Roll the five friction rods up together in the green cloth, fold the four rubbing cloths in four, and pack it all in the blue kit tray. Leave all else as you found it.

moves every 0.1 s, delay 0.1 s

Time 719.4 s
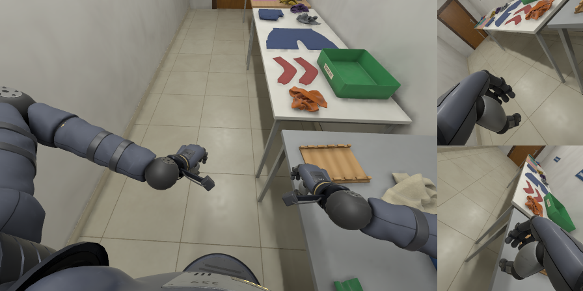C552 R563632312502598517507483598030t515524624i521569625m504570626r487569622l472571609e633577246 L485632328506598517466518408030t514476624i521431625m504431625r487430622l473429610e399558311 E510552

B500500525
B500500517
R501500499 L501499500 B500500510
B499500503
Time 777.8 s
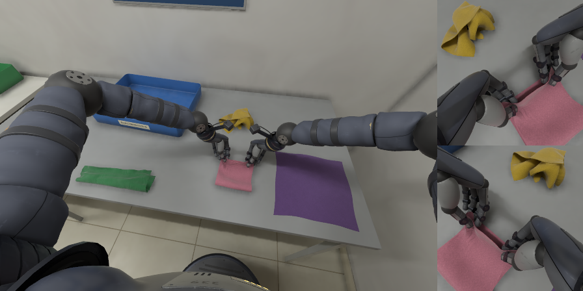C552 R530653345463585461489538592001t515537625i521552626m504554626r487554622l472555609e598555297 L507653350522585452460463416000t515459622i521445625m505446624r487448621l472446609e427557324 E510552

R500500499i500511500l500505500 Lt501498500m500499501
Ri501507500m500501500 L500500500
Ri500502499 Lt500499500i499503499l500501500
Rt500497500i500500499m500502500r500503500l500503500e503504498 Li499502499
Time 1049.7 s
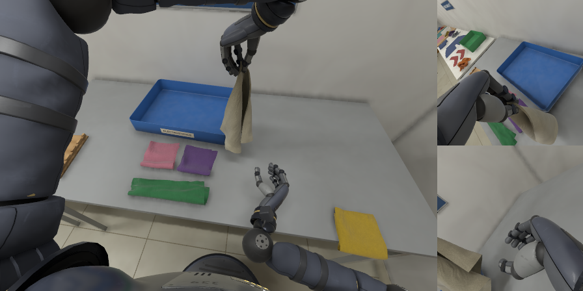C552 R537623320476514596597500524030t515524624i521569625m504569625r488570622l472572609e596624236 L515560360508599511582499443000t515460625i522447626m504449626r487454621l472451609e456513316 E510552

hold
hold
hold
hold
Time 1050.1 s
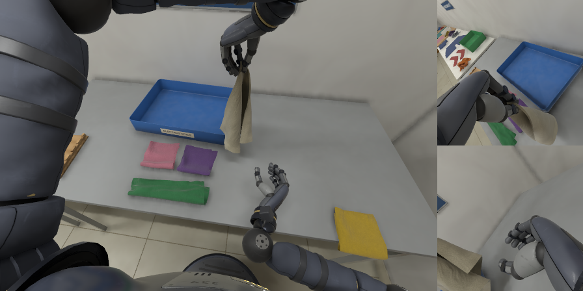C552 R537623320476514596597500524030t515524624i521569625m504569625r488570622l472572609e596624236 L515560360508599511582499443000t515460625i522447626m504449626r487454621l472451609e456513316 E510552

hold
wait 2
R498492501t500501500e494503496
R496484503501500501500r500499500l500499500e489506494
R493477505t500506499i500498500m500499500
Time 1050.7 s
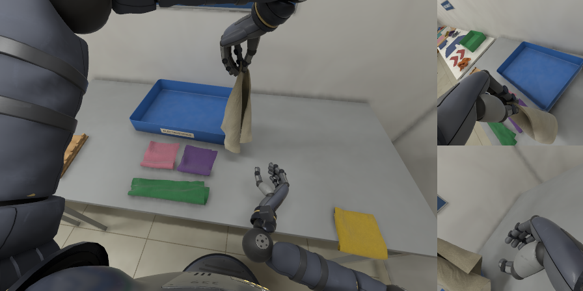C552 R537621320476514596597500524030t515524624i521569625m504569625r488570622l472572609e593626235 L515560360508599511582499443000t515460625i522447626m504449626r487454621l472451609e456513316 E510552

R493474507t500501500m500498500r500498500
R493472510501500500500t500505499i500498500r500499500 L500500500
R493472511502499500500t500499500r500499500l501499500
R492472512t500503500i500498500e490500519
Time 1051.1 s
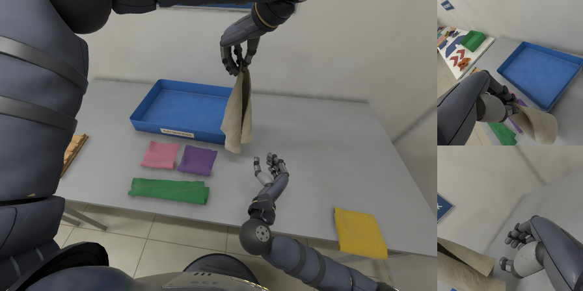C552 R534609324476512596597500525024t515528624i521567625m504568625r488568622l472571609e589627240 L515560360508599511582499443000t515460625i522447626m504449626r487454621l472451609e456513316 E510552

R492473513501499501500t500498500i500501500r500499500l500498500e489499522
R493473514t500503500i500498500m500499500e488499522
R494474516502500500500t500499500i499500500m500501500r500499500e487498521
R494476518502500500500t500504500i500497500m500499500e488497522
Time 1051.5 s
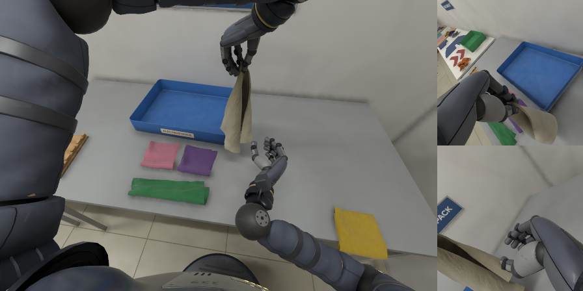C552 R531597330474511596597501526022t515529624i521566625m504567625r488567622l472569609e583626250 L515560360508599511582499443000t515460625i522447626m504449626r487454621l472451609e456513316 E510552

R494478520502499500500t500499500i500499500m500498500r500499500l500499500e489495522
R495479522t500503500i500498500m500499500e490494522
R496480522501499501500t500498500i500501500m500499500e491494521
R497485517e493495516
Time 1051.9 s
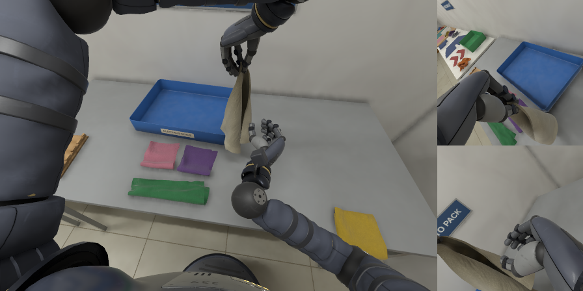C552 R528588339474508596596500527019t515531624i521564625m504566625r488566622l472568609e579624259 L515560360508599511582499443000t515460625i522447626m504449626r487454621l472451609e456513316 E510552

R498490511e496496511
R499495505501500500500
hold
hold
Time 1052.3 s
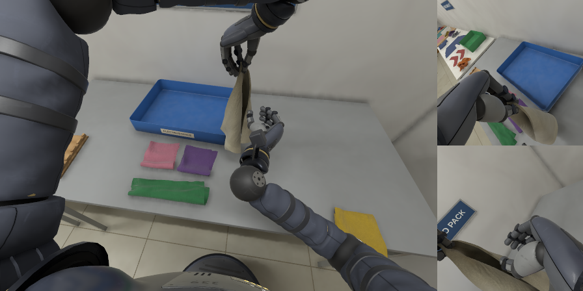C552 R528584343473507596596501527022t515528624i521565625m504566625r488566622l472568609e577623262 L515560360508599511582499443000t515460625i522447626m504449626r487454621l472451609e456513316 E510552

hold
R498500503
R497500507
R497499510
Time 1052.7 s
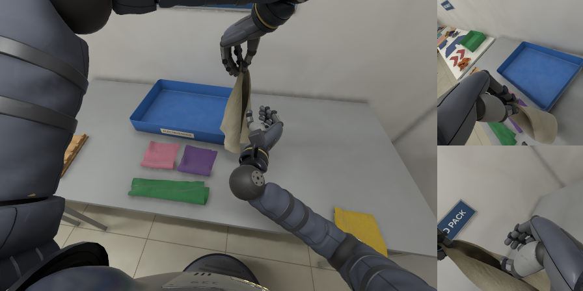C552 R527584345473507596596501527022t515528624i521565625m504566625r488566622l472568609e577623263 L515560360508599511582499443000t515460625i522447626m504449626r487454621l472451609e456513316 E510552

R497499512
R496499513500499499500
R496500513
R496500512
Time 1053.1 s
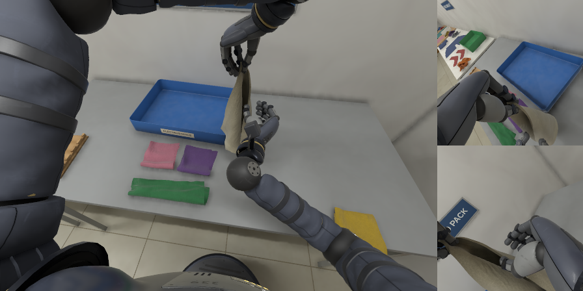C552 R525584350472507596596500528022t515528624i521565625m504566625r488566622l472568609e575622266 L515560360508599511582499443000t515460625i522447626m504449626r487454621l472451609e456513316 E510552

R497500512r500499500
R498500513t500504500i500498500m500499500e498495509
R499500513t500501500i500499500l500499500e498495509
R500501513t500504500i500498500m500499500r500494500l500494500e498496507
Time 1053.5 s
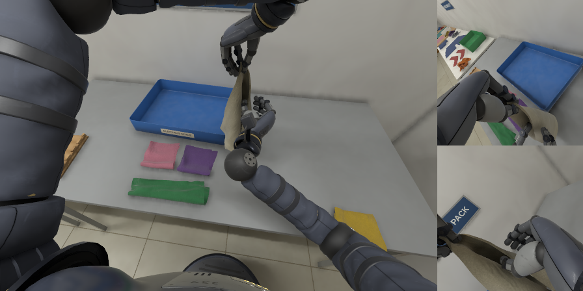C552 R524584356472507596596500528019t515530624i521564625m504565625r488565622l472568609e574620269 L515560360508599511582499443000t515460625i522447626m504449626r487454621l472451609e456513316 E510552

R500500513t500499500i500501500r500499500l500499500e498496506
R500501510i500501500r500501500
R500501506
hold
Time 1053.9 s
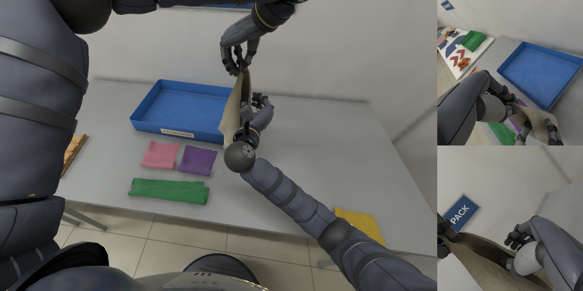C552 R524585360472507596596500528020t515530624i521565625m504564625r488565622l472567609e573619271 L515560360508599511582499443000t515460625i522447626m504449626r487454621l472451609e456513316 E510552

hold
hold
hold
R500500500
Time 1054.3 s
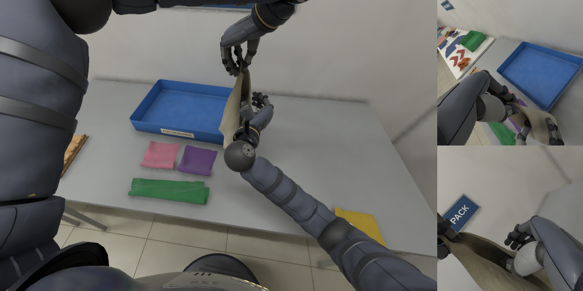C552 R524585360472507596596500528020t515530624i521565625m504564625r488565622l472567609e573619271 L515560360508599511582499443000t515460625i522447626m504449626r487454621l472451609e456513316 E510552

hold
hold
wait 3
R502503500r500498500l501498500
R503506499t500504500i500498500m500499500r500495500l501495500
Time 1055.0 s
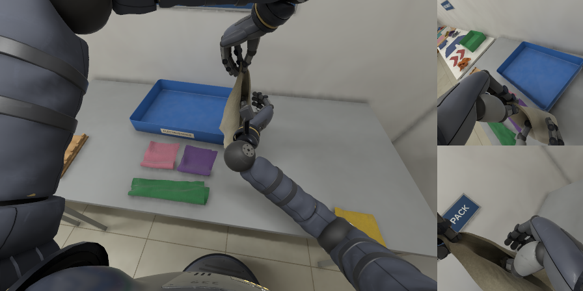C552 R524585360472507596596500528020t515530624i521565625m504564625r488565622l472567609e573619270 L515560360508599511582499443000t515460625i522447626m504449626r487454621l472451609e456513316 E510552

R504509499t500501500m500498500r500499500l500499500
R505511498t500503500m500499500r500496500l500497500
R505513498500501501500t500500501i500498500m500498500r500501500l500501500
R505513498t500504499i500497499m500499500r500497500l500496500
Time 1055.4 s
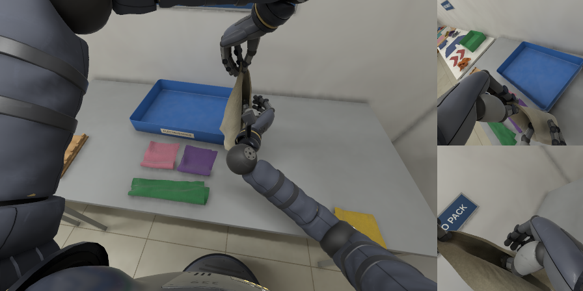C552 R526589360472507596596500528016t515532624i521563625m504563625r488561622l472563609e575621267 L515560360508599511582499443000t515460625i522447626m504449626r487454621l472451609e456513316 E510552

R504513498t499500500i501500500m500501500r500501500l500501500e507502494
R504513497i500500501m500499500r500501500
R503512497m500499500
R503512497i499500500m500501500r500499500l500499500
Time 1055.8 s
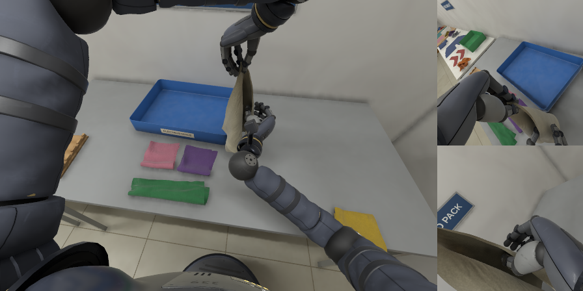C552 R528595359473507596596500527014t515533624i521562626m504562625r488562622l472564609e577622264 L515560360508599511582499443000t515460625i522447626m504449626r487454621l472451609e456513316 E510552

R503512497i500499499m500499500r500500499l500500499
R503513496m500499500l500501500
R503513496m500499500r500501500l500501500
R503513496e506501495
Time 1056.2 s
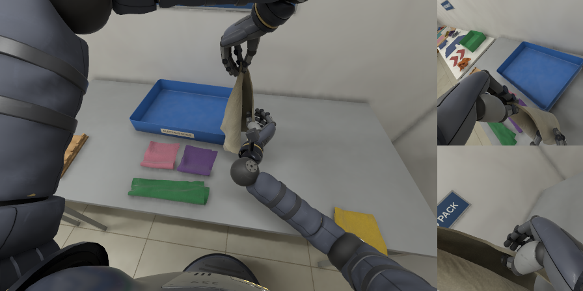C552 R529600358473507596596501527014t515532624i521561625m504561625r488561621l472564609e579623261 L515560360508599511582499443000t515460625i522447626m504449626r487454621l472451609e456513316 E510552

R503513496
R502512497
R502512496
R502512495
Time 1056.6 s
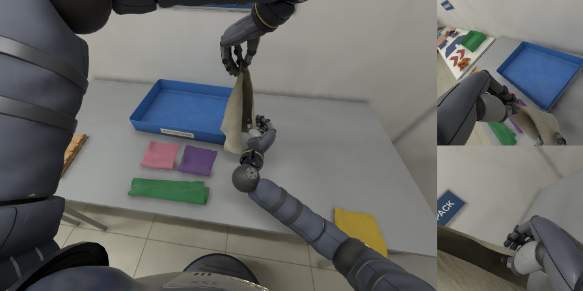C552 R530606356473507596596501527014t515532624i521561625m504561625r488562622l472564609e581624258 L515560360508599511582499443000t515460625i522447626m504449626r487454621l472451609e456513316 E510552

R501509496
R501506498
hold
hold
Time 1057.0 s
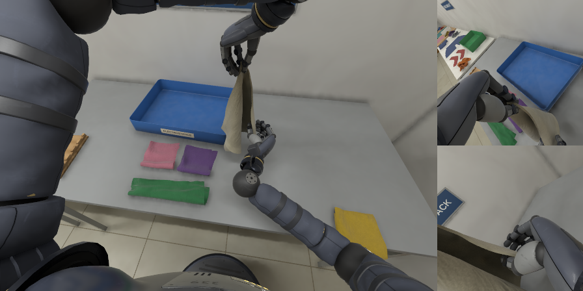C552 R531609355473507596596500527014t515532624i521561625m504561625r488562622l472564609e581624256 L515560360508599511582499443000t515460625i522447626m504449626r487454621l472451609e456513316 E510552

hold
hold
hold
hold
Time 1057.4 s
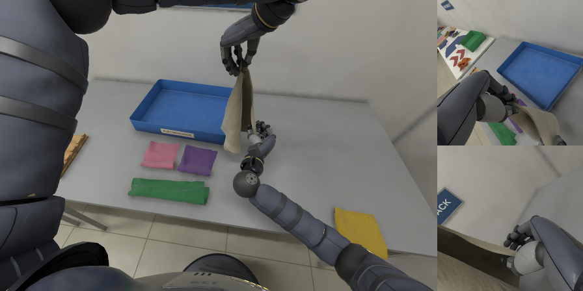C552 R531609355473507596596500527014t515532624i521561625m504561625r488562622l472564609e581624256 L515560360508599511582499443000t515460625i522447626m504449626r487454621l472451609e456513316 E510552

hold
hold
hold
hold
